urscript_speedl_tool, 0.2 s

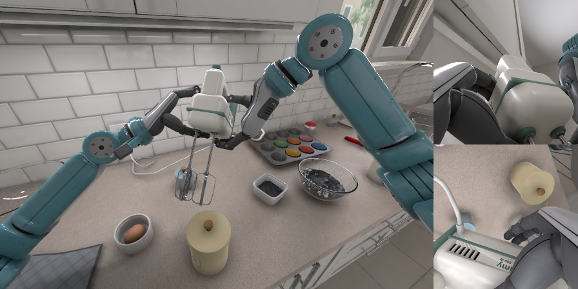R 19 159 370, -67 33 67, -15 81 -56, 89, tips 15 -5 124, 21 99 126, 4 99 125. L -22 144 366, 95 27 14, -15 82 -56, 68, tips 14 -2 125, 21 -85 126, 4 -85 125. Base. Head 0 31. Camera 466, 0 52 85, 100 0 0

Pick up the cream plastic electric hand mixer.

speedl(in_tool([-0.001, -0.004, 0.010, 0.00, 0.00, 0.00]), a=5) # right
rq_move(19) # right
set_thumb([0.000, 0.000, 0.000]) # right
set_index([0.000, 0.000, 0.000]) # right
set_middle([0.000, 0.000, 0.000]) # right
speedl(in_tool([0.000, 0.000, 0.000, 0.00, 0.00, 0.00]), a=5) # left
rq_move(115) # left
set_thumb([0.000, 0.000, 0.000]) # left
set_index([0.000, 0.000, 0.000]) # left
set_middle([0.000, 0.000, 0.000]) # left
set_base([0.000, 0.000, 0.00])
set_head([0.00, 0.00])
